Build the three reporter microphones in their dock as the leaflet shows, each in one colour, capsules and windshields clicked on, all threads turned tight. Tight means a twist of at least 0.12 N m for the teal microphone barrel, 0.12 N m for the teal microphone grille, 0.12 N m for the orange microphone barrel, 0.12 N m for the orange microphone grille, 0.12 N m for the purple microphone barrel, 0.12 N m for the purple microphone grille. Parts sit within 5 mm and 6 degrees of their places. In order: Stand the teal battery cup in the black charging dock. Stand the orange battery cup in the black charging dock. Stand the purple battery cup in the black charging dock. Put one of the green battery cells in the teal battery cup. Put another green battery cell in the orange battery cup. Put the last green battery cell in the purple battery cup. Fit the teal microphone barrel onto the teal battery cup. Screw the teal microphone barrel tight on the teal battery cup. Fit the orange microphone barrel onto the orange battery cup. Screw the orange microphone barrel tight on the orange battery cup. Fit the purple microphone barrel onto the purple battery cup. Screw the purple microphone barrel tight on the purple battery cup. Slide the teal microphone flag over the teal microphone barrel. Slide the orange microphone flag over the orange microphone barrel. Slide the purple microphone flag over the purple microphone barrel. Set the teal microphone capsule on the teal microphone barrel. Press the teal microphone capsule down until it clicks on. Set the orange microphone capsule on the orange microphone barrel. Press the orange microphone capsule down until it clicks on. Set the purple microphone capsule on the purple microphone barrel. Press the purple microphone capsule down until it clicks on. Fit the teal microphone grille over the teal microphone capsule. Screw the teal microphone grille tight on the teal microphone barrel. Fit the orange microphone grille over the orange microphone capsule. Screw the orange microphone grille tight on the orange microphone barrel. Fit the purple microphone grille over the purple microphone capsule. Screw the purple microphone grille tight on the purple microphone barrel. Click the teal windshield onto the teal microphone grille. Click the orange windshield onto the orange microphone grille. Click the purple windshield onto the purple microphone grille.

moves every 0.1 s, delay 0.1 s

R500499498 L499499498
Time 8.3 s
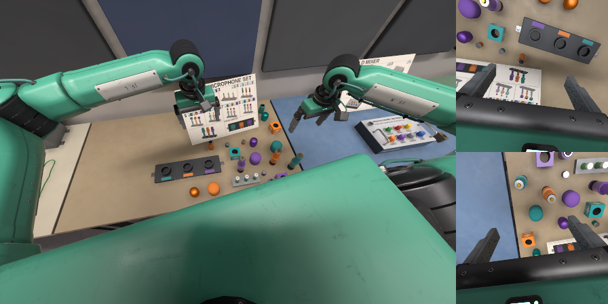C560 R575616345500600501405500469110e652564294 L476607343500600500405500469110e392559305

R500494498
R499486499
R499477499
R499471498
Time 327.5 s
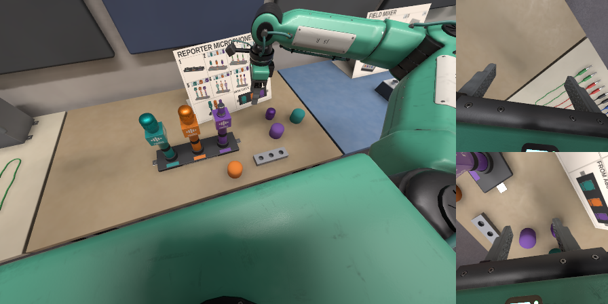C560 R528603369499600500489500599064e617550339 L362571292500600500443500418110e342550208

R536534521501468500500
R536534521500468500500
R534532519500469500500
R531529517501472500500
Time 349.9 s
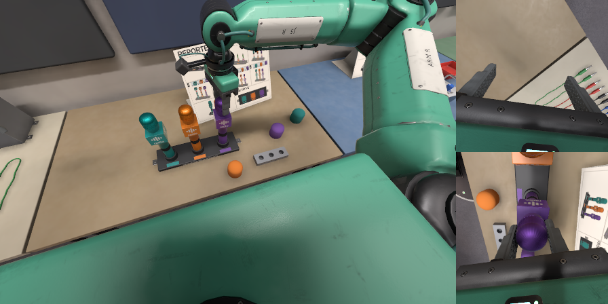C560 R496590342500600500481500598042e589537351 L362571292500600500443500418110e342550209

R502505501501555500500
R502505501501555500500
R502505501502556500500
R502505501502556500500
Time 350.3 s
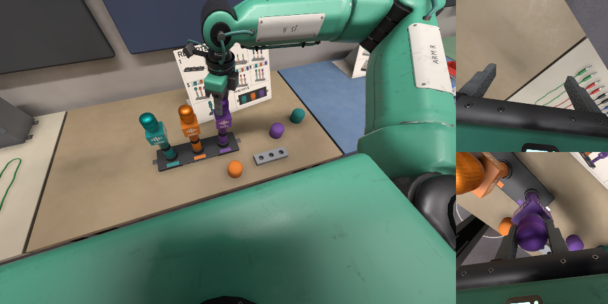C560 R496591342499600499551501586042e589535351 L362571292500600500443500418110e342550209

R502505501502555499500e498492499
R502505501502555499500e498491499
R502505501502555499500e498492499
R503505501501555499500e498491498
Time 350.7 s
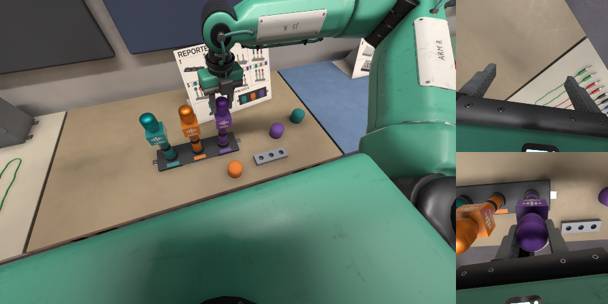C560 R496591342499600499598501521042e590531350 L362571292500600500443500418110e342550209

R503505501501555499500
R503505501501555499500
R502505501501555499500
R502505500501553499500
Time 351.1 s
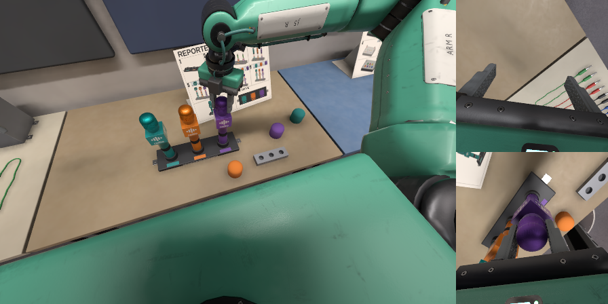C560 R496591342499600500582501442042e589527349 L362571292500600500443500418110e342550209

R502505500501540499500e497492499
R502505500501525500511
R502505501501513500500
R502504501
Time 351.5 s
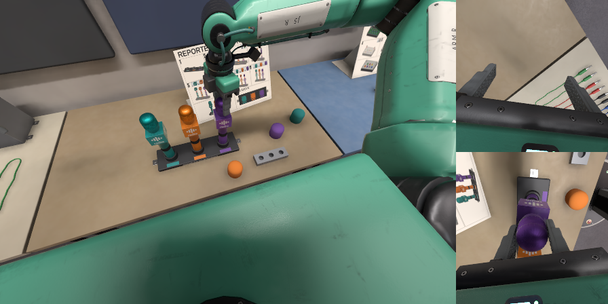C560 R496592342499600500550500414053e589525348 L362571292500600500443500418110e342550208

hold
R501499498501496500500
R501499498500478500500
R501499499500459500500
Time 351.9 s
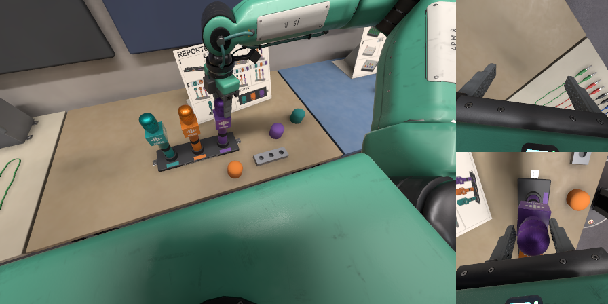C560 R496592342500600500568500427053e589526348 L362571292500600500443500418110e342550208

R502499500500450500500
R502499499500449500500e499507502
R501499499500449500500
R501499499500449500500
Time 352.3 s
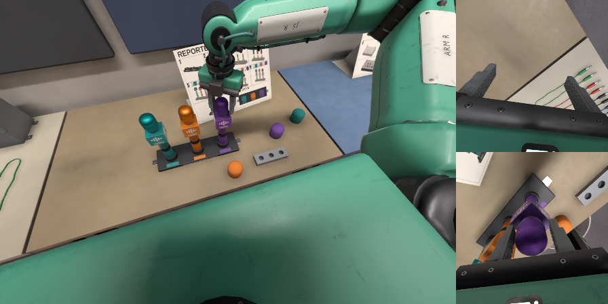C560 R496592342500600500600500496053e589530349 L362571292500600500443500418110e342550208

R501499500500448500500
R501499500500448500500e499507502
R501499499500449500500
R501499498500449500500
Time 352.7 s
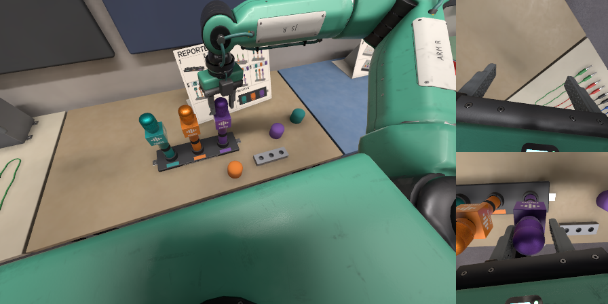C560 R496592342500600500580500560053e589533350 L362571292500600500443500418110e342550208

R502499499500449500500e500508502
R502499500500449500500
R501499499500448500500e499505501
R501499499500448500500
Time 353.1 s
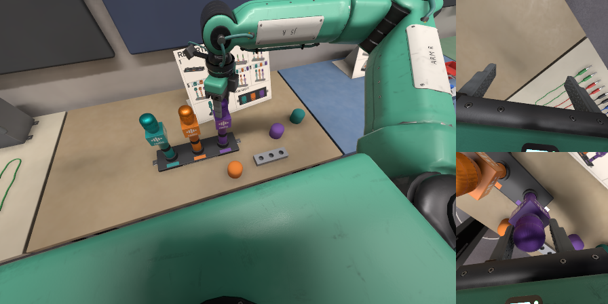C560 R496591342500600500514500599053e589536351 L362571292500600500443500418110e342550208

R501498499500449500500
R501499500500449500500
R501500499500449500500e499507502
R501499499500448500500
